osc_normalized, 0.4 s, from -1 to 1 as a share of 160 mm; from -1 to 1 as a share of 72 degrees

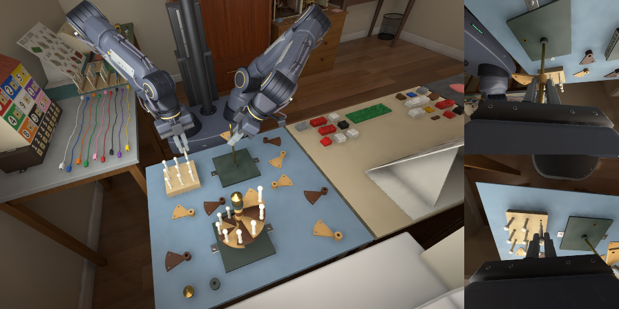R 351 -160 852, 17 3 -98, -17 98 0, 9. L 412 0 885, -24 -55 -80, 92 -39 0, 18. Base. Camera 919 -126 1363, -67 16 -72, 32 94 -9

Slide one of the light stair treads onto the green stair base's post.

[0.000, 0.000, 0.000, 0.000, 0.000, 0.000, 1.00, -0.001, -0.001, -0.421, 0.000, 0.000, 0.000, 1.00, 0.000, 0.000, 0.000]
